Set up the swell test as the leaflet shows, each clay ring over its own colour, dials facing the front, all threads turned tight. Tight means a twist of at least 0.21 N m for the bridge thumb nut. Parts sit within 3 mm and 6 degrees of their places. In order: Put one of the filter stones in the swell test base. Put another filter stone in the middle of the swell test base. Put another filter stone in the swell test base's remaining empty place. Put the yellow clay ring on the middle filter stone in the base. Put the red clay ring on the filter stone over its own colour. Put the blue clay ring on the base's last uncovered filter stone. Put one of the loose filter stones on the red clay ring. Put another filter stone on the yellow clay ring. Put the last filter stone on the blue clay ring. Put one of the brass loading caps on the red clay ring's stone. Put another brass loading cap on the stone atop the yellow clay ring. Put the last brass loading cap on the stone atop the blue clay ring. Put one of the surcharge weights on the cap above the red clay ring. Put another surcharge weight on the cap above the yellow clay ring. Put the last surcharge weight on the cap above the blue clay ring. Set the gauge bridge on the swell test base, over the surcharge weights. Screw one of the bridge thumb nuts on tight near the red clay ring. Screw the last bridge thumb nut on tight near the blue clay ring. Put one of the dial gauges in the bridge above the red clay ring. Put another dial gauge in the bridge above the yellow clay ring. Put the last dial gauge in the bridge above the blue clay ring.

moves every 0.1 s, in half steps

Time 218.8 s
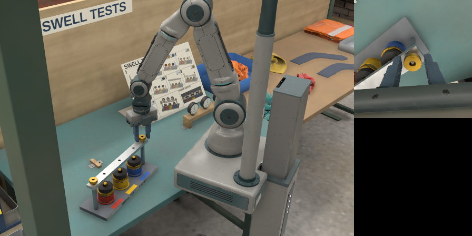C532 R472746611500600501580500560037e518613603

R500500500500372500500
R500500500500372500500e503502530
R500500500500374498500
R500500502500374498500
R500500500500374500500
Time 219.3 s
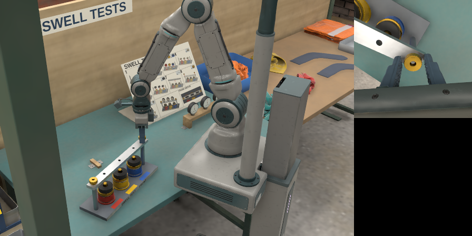C532 R472746611500600501483499599037e519613610

R500500500500374500500
R500500500500374500500
R500500500500372500500
R500500500500372500500
R500500500500374500500
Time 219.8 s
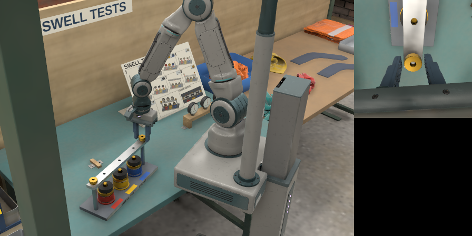C532 R472746611500600501404500529037e520614616

R500500500500374500500
R500500500500382500480
R500500500500422500500
R500500500500468500500
hold
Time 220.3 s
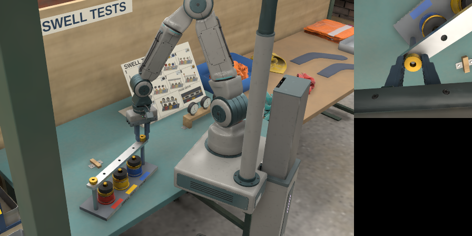C532 R472746611500600500412500452027e521615623

R500500500500508500500
R500500500500550500500
R500500500500596500500
R500500500500622500500
R500500500500626500500
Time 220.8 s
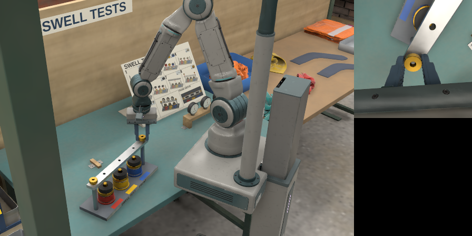C532 R472746611500600500400500504027e520614618

R500500500500626500500
R500500500500628500500
R500500500500628500500
R500500500500628500500
R500500500500626500500
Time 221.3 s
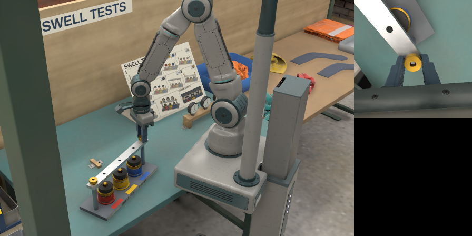C532 R472746611500600500449500586027e519613611

R500500500500626500500
R500500500500628500500
R500500500500628500500
R500500500500628500500
R500500500500626500500
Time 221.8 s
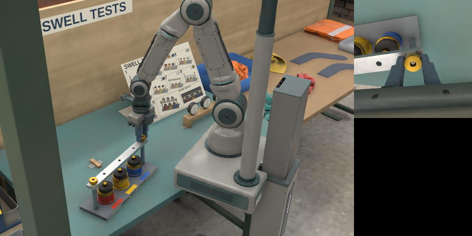C532 R472746611500600500555500584027e518613605

R500500500500626500500
R500500500500628500500
R500500500500628500500
R500500500500628500500
R500500500502626500500
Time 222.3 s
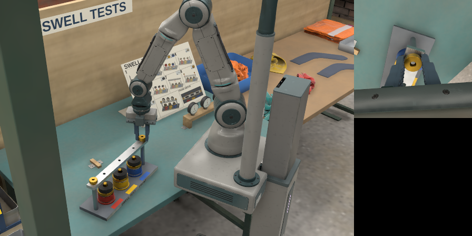C532 R472746611500600500598500478027e517613599

R500500500502618500500
R500500500500578500500
R500500500500534500500
R500500500500508500500
hold
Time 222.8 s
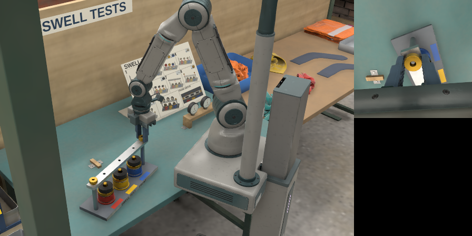C532 R472746611500600500571500429027e517613596

hold
R500500500500548500500
R500500500500586500510
R500500500500574500500
hold
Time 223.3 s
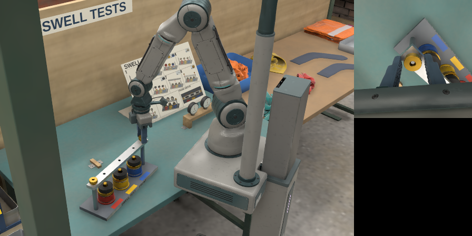C532 R472746611500600500536500407037e516614594

hold
hold
hold
R502472502
R505446508500496500504
R521430534500478502500
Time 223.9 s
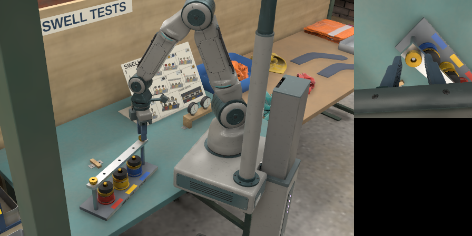C532 R472741611500600500536500407041e522612594

R540438563500456500504
R556460589500440500500
R563484599500434500505
R565502603500430498500
R563508603502428498504
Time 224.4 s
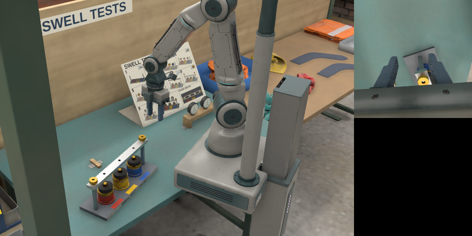C532 R485733632499600500576500435050e536608602

R563514605502428500500
R565514603500428500505
R565514605500430500500
R563516603502428498504
R563516605502428500500
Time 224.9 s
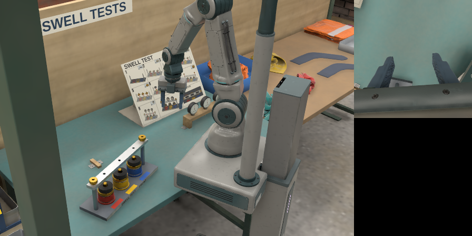C532 R502736658500600500600500490063e532610610

R563516603502428500504
R563516605500428500500
R563520603502428498504
R561528599502432498500
R556534589502438500500
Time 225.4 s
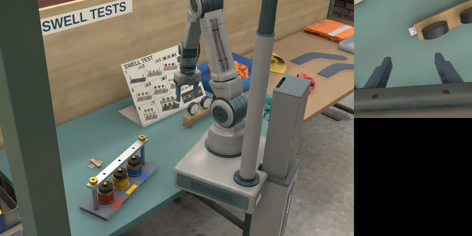C532 R516740681500600500590500544071e528615628

R542540567500452500500
R528542544500468500500
R512528519
hold
hold
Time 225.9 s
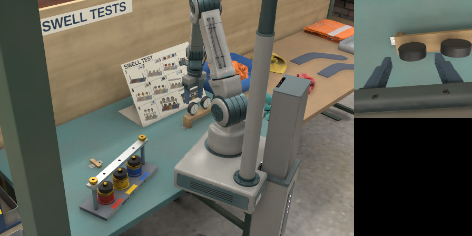C532 R524749694500600500573500569071e527620640

hold
hold
R500516502
R500534500
R500546500
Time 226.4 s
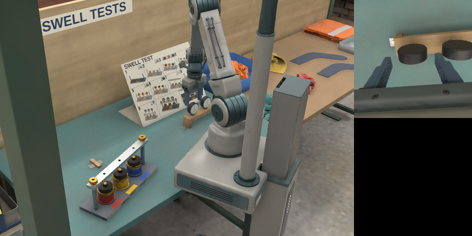C532 R524753694500600500573500569071e527621642

R498546500500498500500
R500544500
R500538500
R500524500
hold
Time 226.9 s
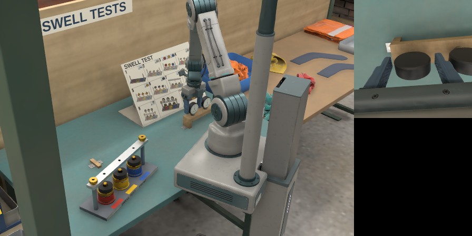C532 R524762694500600500572500569071e525627649

hold
R500498500500500500474
hold
hold
hold
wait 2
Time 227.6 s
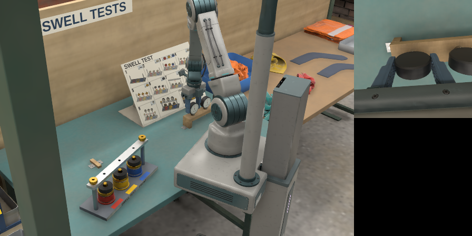C532 R524762694500600500572500569055e525627650

R500472500
R500446500
R500424498
R500418496
R493412491
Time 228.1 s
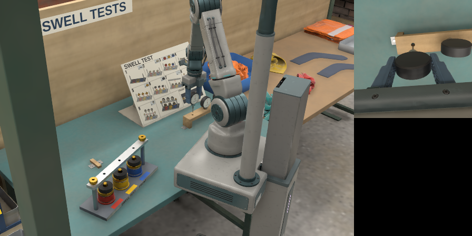C532 R524746693500600500572500569055e528620640

R486410475500498500500
R467418447500496500500
R451434418500496500500
R439454399500494500500
R436468391500492500500
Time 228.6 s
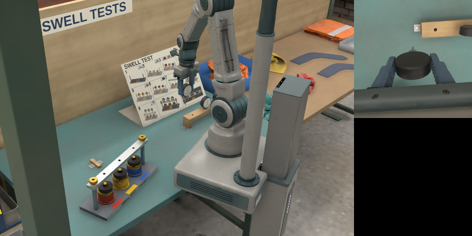C532 R515730679500600501570499571055e536610618

R436476389498492500500
R434482389498494500500
R432484389498494500500
R432484389498492500500
R434484389498492500500
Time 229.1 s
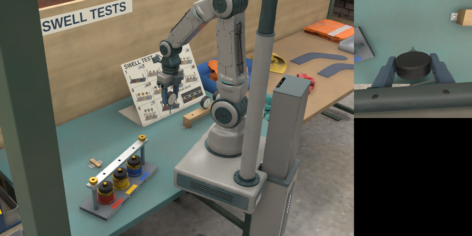C532 R497725648500600501565499576055e544607605

R434484389500494500500
R432484389500494502500
R432484389498492502500
R432484387498492500500
R432484387498494500500
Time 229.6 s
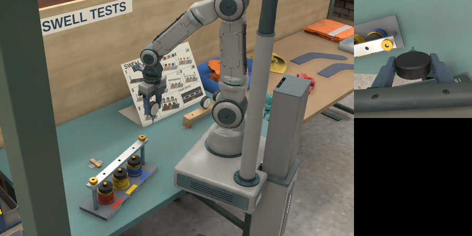C532 R480721620500600501560499580055e546607600

R430484388498494500500
R432484389498492500500
R432484389498492500500
R432484389498492500500
R430484388498494502500
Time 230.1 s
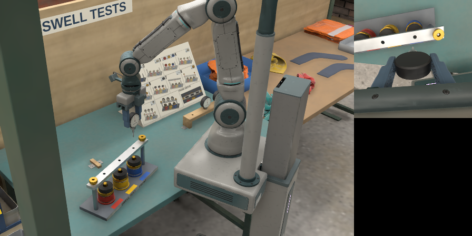C532 R463717593500600501555499583055e536608598

R432486389500494502500
R432490389500494500500
R434498389498492500500
R436520393498492500500
R443540405
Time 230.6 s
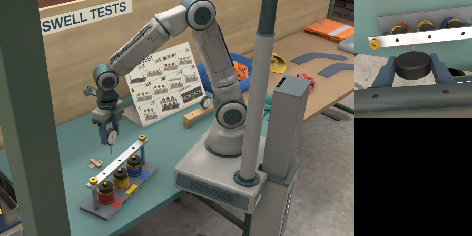C532 R446718565500600501550499586055e518613593

R460556435500496502500
R479558468
R493538493
R500514500498500500500
hold
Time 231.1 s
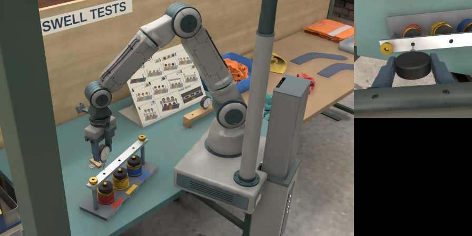C532 R442728558500600500549500587055e507618589

hold
hold
R500510500
R498524500
R500534500
R500534500
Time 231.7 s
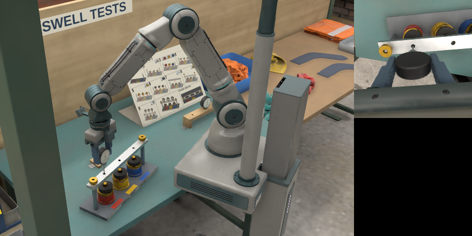C532 R442731558500600500549500587055e505619589

R502528500
R500522502
R500518502
R500518500
R500518500
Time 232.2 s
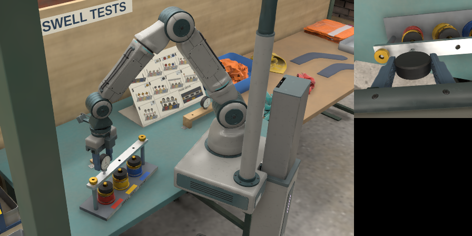C532 R442737559500600500549500587055e502621588

R500518500
R500514502
R500510500500500500511
hold
hold
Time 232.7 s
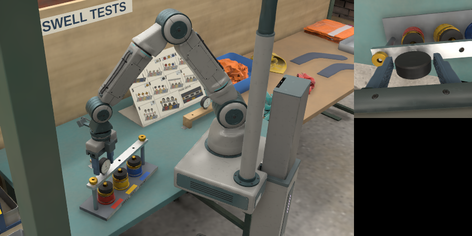C532 R442741558500600500549500587066e500623587

hold
hold
hold
hold
R500470502
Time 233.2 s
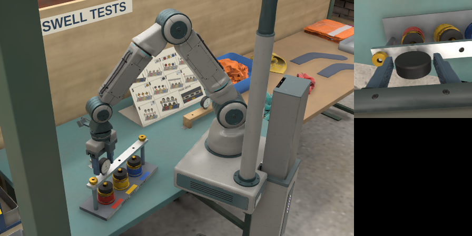C532 R442741558500600500549500587066e500623587

R502438504
R512410519
R527408538500502500500
R546430570500504500500
R560462593500506500500
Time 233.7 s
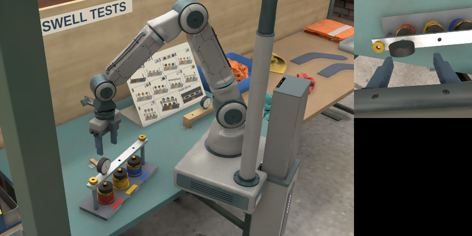C532 R445724563499600500550500587066e515614592

R568492609502506500500
R570506610502506500500
R570514610500506498500
R570514608500506498500
R570516608500506500500
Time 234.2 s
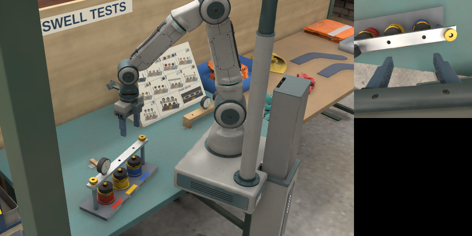C532 R464723593500600500555500584066e532609598

R570516608502506500503
R572516608502506500500
R570516610500506498500
R570516608500506498500
R568516609500508500500
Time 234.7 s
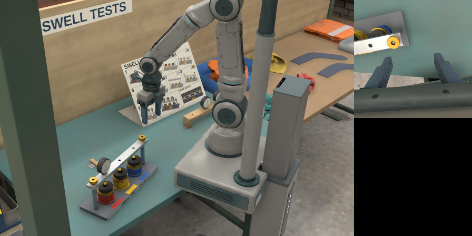C532 R482727620500600500559500581069e542607601

R570516608502508500500
R570518610502506500500
R570518610502506498500
R568518611502506498500
R568516611502506500500
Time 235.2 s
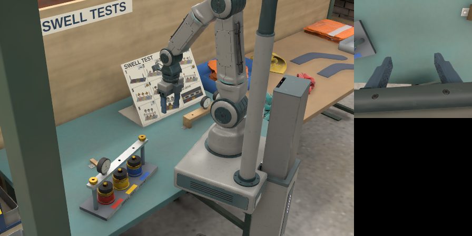C532 R500732647500600500564500577069e542607606

R570516610502506500500
R570516610502506500500
R568516611500506498503
R568516613500506498500
R570518612502506498500
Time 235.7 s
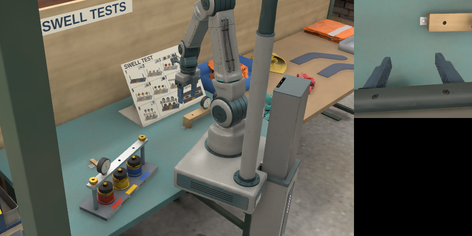C532 R518736675500600500568500574072e536611620

R570520610502506500500
R570522608502506500500
R568528607500506500500
R563536599500506500500
R549544576
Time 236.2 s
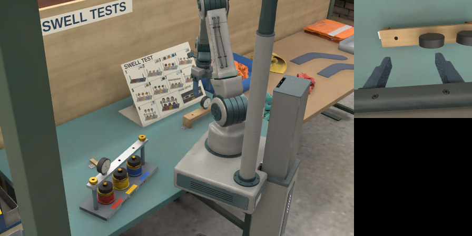C532 R534741699500600500571500570072e534619642

R532544549502504500500
R514530523
hold
hold
hold
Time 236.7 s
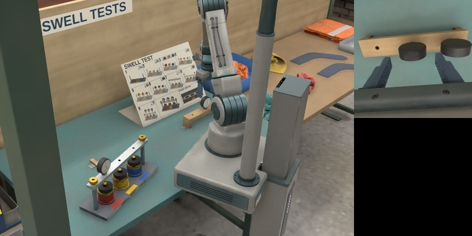C532 R540749708500600500573500569072e534624650

R500500500
R500504500
R500516500
R498532500
R500544500
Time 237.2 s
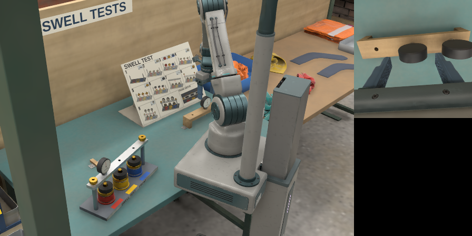C532 R540752708500600500573500569072e534625652

R500546500
R500544500
R498538500
R500524500
hold
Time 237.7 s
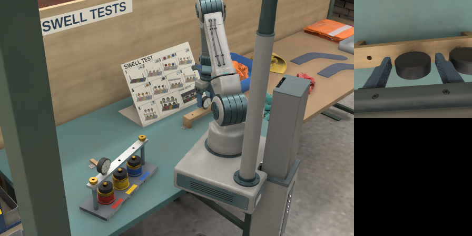C532 R540762708500600500573500569072e533631658

hold
R500498500500498500473
hold
hold
hold
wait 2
